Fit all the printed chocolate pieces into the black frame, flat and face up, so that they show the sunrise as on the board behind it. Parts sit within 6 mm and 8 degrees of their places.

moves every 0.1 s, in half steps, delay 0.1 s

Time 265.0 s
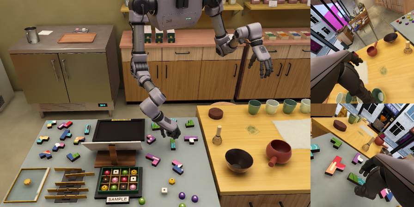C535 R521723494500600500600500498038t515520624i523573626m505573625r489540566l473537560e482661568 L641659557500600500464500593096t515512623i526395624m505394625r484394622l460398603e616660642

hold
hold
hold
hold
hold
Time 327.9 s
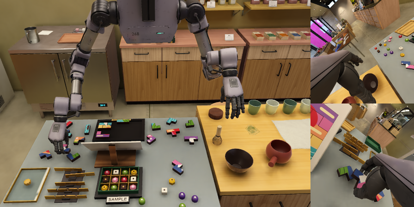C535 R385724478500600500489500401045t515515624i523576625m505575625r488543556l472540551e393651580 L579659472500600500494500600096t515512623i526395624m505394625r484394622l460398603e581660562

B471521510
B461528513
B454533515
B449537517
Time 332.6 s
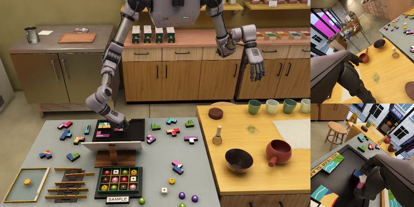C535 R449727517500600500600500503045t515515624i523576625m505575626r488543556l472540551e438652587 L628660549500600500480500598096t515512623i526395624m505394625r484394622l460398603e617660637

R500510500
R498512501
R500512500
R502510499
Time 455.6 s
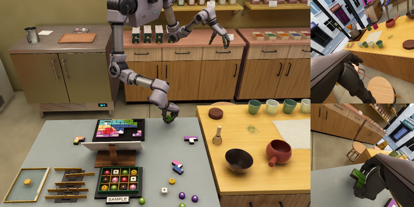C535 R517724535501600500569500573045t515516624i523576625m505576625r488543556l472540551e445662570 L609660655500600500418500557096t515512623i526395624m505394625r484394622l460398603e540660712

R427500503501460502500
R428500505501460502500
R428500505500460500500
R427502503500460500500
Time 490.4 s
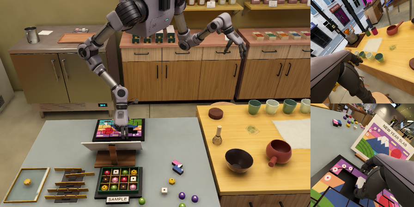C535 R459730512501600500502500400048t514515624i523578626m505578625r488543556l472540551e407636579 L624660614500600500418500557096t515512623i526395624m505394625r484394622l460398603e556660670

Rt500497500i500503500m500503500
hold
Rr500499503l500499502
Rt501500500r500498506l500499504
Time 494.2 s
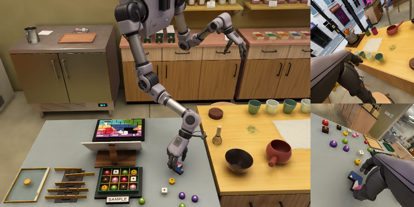C535 R528727453500600500431500427055t515511624i524582626m505582625r489540566l473538559e492660531 L624660614500600500418500557096t515512623i526395624m505394625r484394622l460398603e556660670

hold
hold
R500506500
R501514502
R501520502
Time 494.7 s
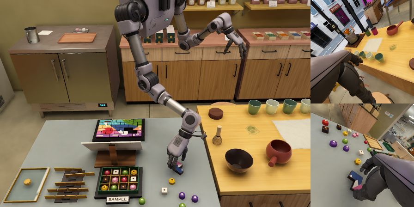C535 R528728453500600500431500427055t515511624i524582626m505582625r489540566l473538559e492659531 L624660614500600500418500557096t515512623i526395624m505394625r484394622l460398603e556660670

R500520500
R500518500
R500514500
hold
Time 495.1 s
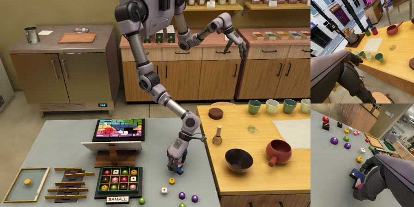C535 R528732453500600500431500427055t515511624i524582626m505582625r489540566l473538559e493659530 L624660614500600500418500557096t515512623i526395624m505394625r484394622l460398603e556660670

hold
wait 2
Rt500502500i500498500m500498500
Rt500505500i500495500m500495500
Rm500495500
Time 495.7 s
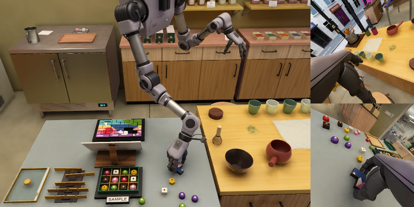C535 R528732453500600500431500427051t515513625i523580626m505580625r489540566l473538559e493659530 L624660614500600500418500557096t515512623i526395624m505394625r484394622l460398603e556660670

Rt500505500i500495500m500495500
Rt500499500i499495500m500495500
Rt500502500i500499500m500499500
Rt500507499i500498499m500499499r500500499l500500499
Rt501512498i500498499m500498499r500500497l500500497
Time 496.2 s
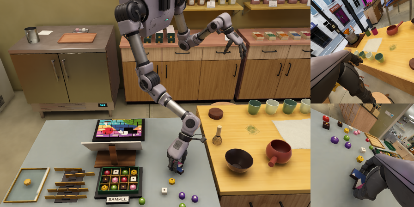C535 R528732453500600500431500427047t515514625i523576626m505576626r489540566l473538559e493659530 L624660614500600500418500557096t515512623i526395624m505394625r484394622l460398603e556660670

Rt501510499i500496500m500496499
R500494500t501509499i500494500m500494499r500500497l500500498
R500486500r500500497l500500498
R500474500m500495499r500500497l500500498
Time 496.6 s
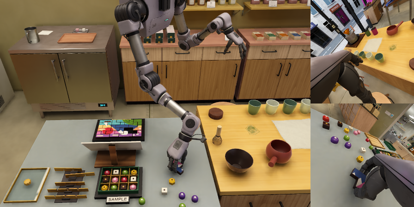C535 R528731453500600500431500427045t515516624i523576626m505576625r489540562l473538556e493659530 L624660614500600500418500557096t515512623i526395624m505394625r484394622l460398603e556660670

R499466498r500500497l500500498
R499470498
R500480500500496500500r500501497l500501498
R501490502500484500500
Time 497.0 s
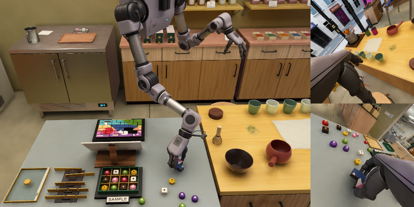C535 R528726453500600500431500427045t515516624i523576626m505576625r489540559l473538554e491660531 L624660614500600500418500557096t515512623i526395624m505394625r484394622l460398603e556660670

R500496500500468500500
R498500501500440500500r500501499l500501498
R500502500500418500500
R498502501500408500500
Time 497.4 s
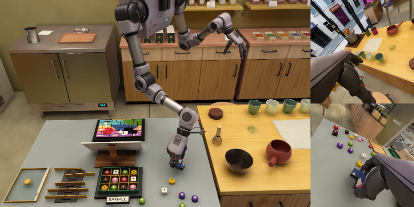C535 R528725453500600500457500410045t515516624i523576626m505576625r488541556l472539551e481663536 L624660613500600500418500557096t515512623i526395624m505394625r484394622l460398603e556660670

R499498498500404500500r500502499l500501500
R499498498499404498500
R499500498499402498500
R500500500502404499500
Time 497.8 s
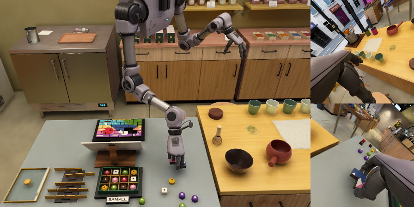C535 R528725453499600500523500403045t515516624i523576626m505576625r488543555l472540551e465664535 L624660614500600500418500557096t515512623i526395624m505394625r484394622l460398603e556660670

R502498499502404499500
R500498497500404497500
R499498498500402497500
R499498498502402499500
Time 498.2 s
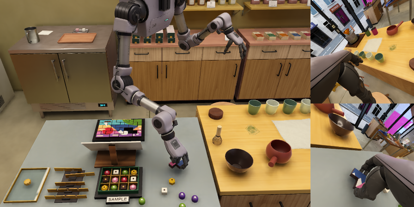C535 R528725453499600500579500439045t515516624i523576626m505576625r488543555l472540551e455660525 L624660614500600500418500557096t515512623i526395624m505394625r484394622l460398603e556660670

R502498499502402499500
R502498499502402499500
R502498499502406499500
R502496499502412499500
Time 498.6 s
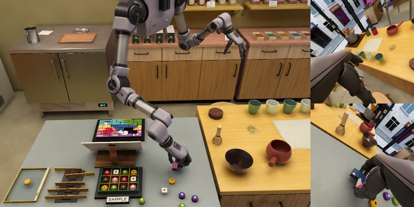C535 R527725453499600499600501502045t515516624i523576626m505576625r488543555l472540551e459653511 L624660614500600500418500557096t515512623i526395624m505394625r484394622l460398603e556660670

R500494503503426498500
R485492517503442500500
R467492533503454500500
R444494555501460502500
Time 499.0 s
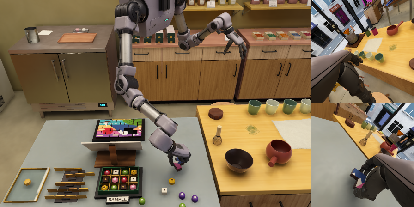C535 R526724455500600499587500549045t515516624i523576626m505576625r488543555l472540551e465650505 L624659613500600500418500557096t515512623i526395624m505394625r484394622l460398603e556660670

R429498572501462502500
R420500583501462502500
R422500582502462499500
R422500579502462499500
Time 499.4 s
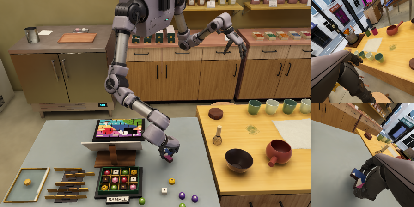C535 R512724470500600499571501571045t515516624i523576626m505576625r488543555l472540551e448651511 L624660614500600500418500557096t515512623i526395624m505394625r484394622l460398603e556660670

R421500581503462500500
R421502581501462502500
R421500581501462502500
R421500581500462500500
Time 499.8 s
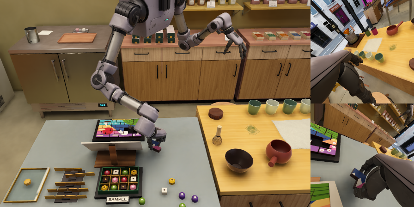C535 R496724486500600499549501587045t515516624i523576626m505576625r488543555l472540551e431647516 L624660614500600500418500557096t515512623i526395624m505394625r484394622l460398603e556660670

R419500582502462499500
R422502579503462500500
R423500581501462502500
R423500581501462502500
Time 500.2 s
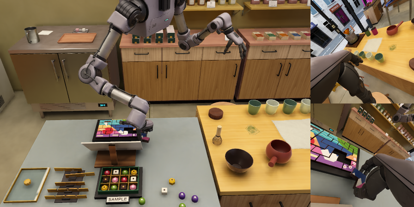C535 R479724503500600500523500597045t515516624i523576626m505576625r488543555l472540551e417641522 L624660614500600500418500557096t515512623i526395624m505394625r484394622l460398603e556660670

R424500578501464502500
R442508559501472502500
R462512542500480500500
R481510522502490499500
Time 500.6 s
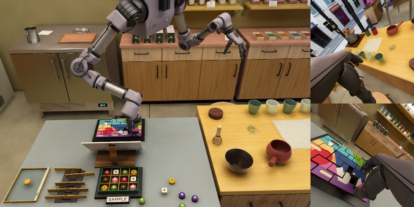C535 R466725517500600500501500600045t515516624i523576626m505576625r488543555l472540551e410638530 L624660614500600500418500557096t515512623i526395624m505394625r484394622l460398603e556660670

hold
hold
hold
hold
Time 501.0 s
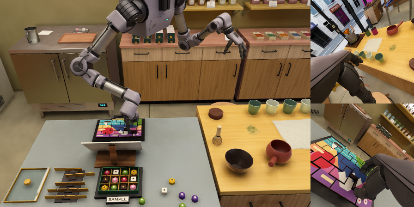C535 R464725518500600500498500600045t515516624i523576626m505576625r488543555l472540551e410638531 L624660614500600500418500557096t515512623i526395624m505394625r484394622l460398603e556660670

hold
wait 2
R500502500
R500504500501500502500
R500504500
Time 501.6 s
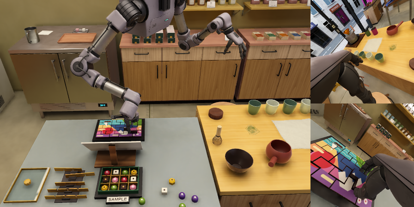C535 R464726518500600501498499600045t515516624i523576626m505576625r488543555l472540551e410638532 L624660614500600500418500557096t515512623i526395624m505394625r484394622l460398603e556660670

R500504500
hold
R502504499
R502504499
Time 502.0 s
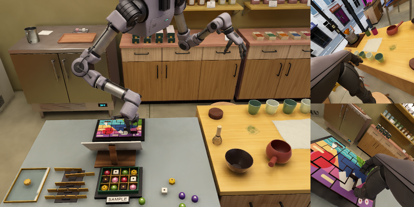C535 R464727518500600501498499600045t515516624i523576626m505576625r488543555l472540551e411639532 L624660614500600500418500557096t515512623i526395624m505394625r484394622l460398603e556660670

R500504500
R498504501
R500504500
hold
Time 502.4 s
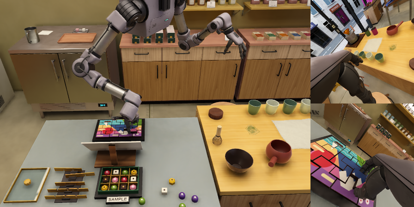C535 R464727518500600501498499600045t515516624i523576626m505576625r488543555l472540551e411640533 L624660614500600500418500557096t515512623i526395624m505394625r484394622l460398603e556660670

hold
hold
Rt500507499i500496499m500497499
Rt500502500i500499500m500499500
Rt500499500i500501500m500501500
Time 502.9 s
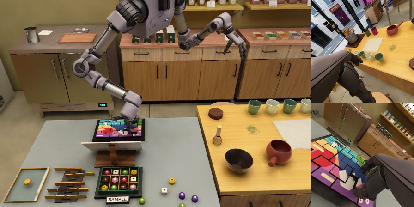C535 R464728518500600501498499600046t515515624i523576626m505576625r488543555l472540551e411640533 L624660614500600500418500557096t515512623i526395624m505394625r484394622l460398603e556660670

hold
Ri500501500m500501500
Rt500499500i500501500m500501500
Rt500497500i500503500m500503500
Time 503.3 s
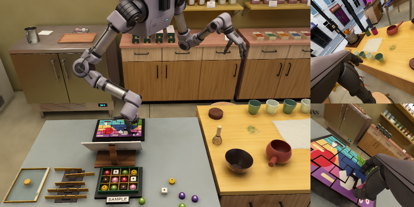C535 R464727518500600501498499600049t515514624i523578626m505578625r488543555l472540551e411640533 L624660614500600500418500557096t515512623i526395624m505394625r484394622l460398603e556660670

Rt500498500i500504500m500503500r500498504l500499503
Rr500497506l500499504
Ri500501500r500497507l500499504
Rr500499506l500499504
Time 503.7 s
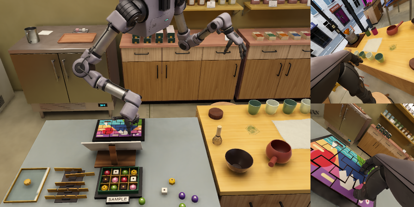C535 R464727518500600501498499600054t515512624i524581626m505581625r489540561l473539555e411640533 L624660614500600500418500557096t515512623i526395624m505394625r484394622l460398603e556660670

Rr500500504l500499504
Rl500499503
Rr500500501
Rr500500501
R500498500
R500490500
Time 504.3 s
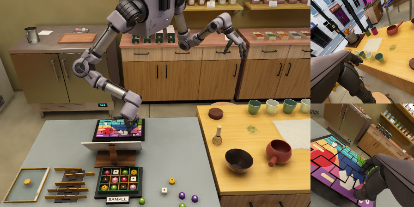C535 R464727518500600501498499600054t515512624i524581626m505581625r489540566l473538559e411640533 L624660614500600500418500557096t515512623i526395624m505394625r484394622l460398603e556660670

R500478500497500500500
R500468500
R500464503
R500468510
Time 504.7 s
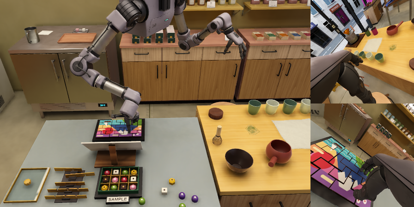C535 R464723518500600499498501600054t515512624i524581626m505581625r489540566l473538559e408634529 L624660614500600500418500557096t515512623i526395624m505394625r484394622l460398603e556660670

R499470518
R499466538
R498456554
R499450568
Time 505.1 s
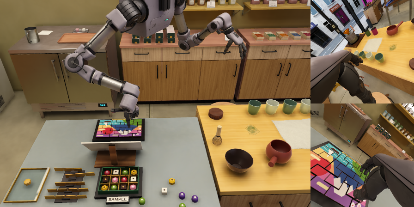C535 R464716524500600499498501600054t515512624i524581626m505581625r489540566l473538559e403627527 L624660613500600500418500557096t515512623i526395624m505394625r484394622l460398603e556660670

R499452571
R500462560
R499476541
R499488518
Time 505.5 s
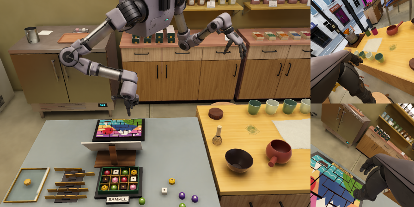C535 R464707537500600499498501600054t515512624i524581626m505581625r489540566l473538559e398623532 L624660614500600500418500557096t515512623i526395624m505394625r484394622l460398603e556660670

hold
hold
hold
hold
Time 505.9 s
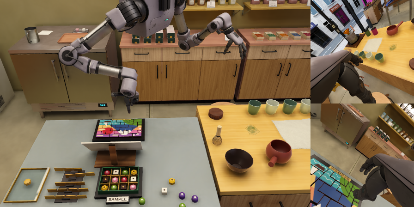C535 R464706538500600499498501600054t515512624i524581626m505581625r489540566l473538559e398623532 L624660614500600500418500557096t515512623i526395624m505394625r484394622l460398603e556660670

hold
hold
hold
hold
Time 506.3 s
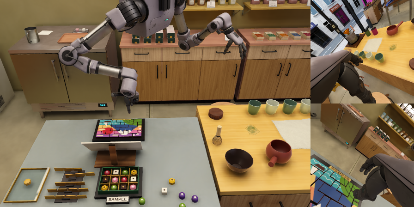C535 R464706538500600500498500600054t515512624i524581626m505581625r489540566l473538559e398623532 L624660614500600500418500557096t515512623i526395624m505394625r484394622l460398603e556660670

hold
hold
hold
hold
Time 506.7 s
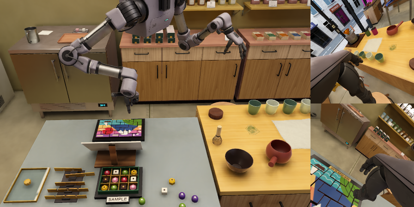C535 R464706538500600500498500600054t515512624i524581626m505581625r489540566l473538559e398623532 L624660614500600500418500557096t515512623i526395624m505394625r484394622l460398603e556660670

done
